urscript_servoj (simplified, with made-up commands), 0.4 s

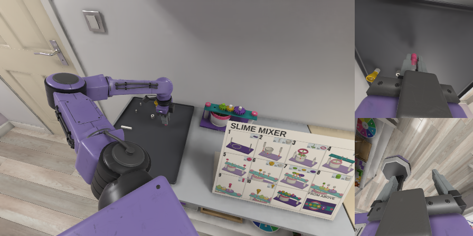R joints 170 -19 -34 129 44 -65 -31, 347 -376 240, 0 0 -100, 0 -100 0, 94. L joints 59 108 101 108 -63 -82 -27, 331 564 58, 0 0 -100, -76 -64 0, 17. Torso joints 690. Base. Head 58 46. Camera 92 68 646, 37 59 -72, 85 -53 0
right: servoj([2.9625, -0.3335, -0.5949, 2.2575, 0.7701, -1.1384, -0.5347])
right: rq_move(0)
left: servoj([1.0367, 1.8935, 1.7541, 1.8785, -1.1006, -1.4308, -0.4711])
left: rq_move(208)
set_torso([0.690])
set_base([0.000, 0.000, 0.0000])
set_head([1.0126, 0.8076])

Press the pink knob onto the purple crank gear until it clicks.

right: servoj([2.9631, -0.3333, -0.5956, 2.2582, 0.7699, -1.1382, -0.5356])
left: servoj([1.0963, 1.6354, 1.9403, 1.7986, -1.0229, -1.7595, -0.1583])
left: rq_move(255)
set_base([0.000, 0.000, -0.0002])
set_head([1.0106, 0.8077])
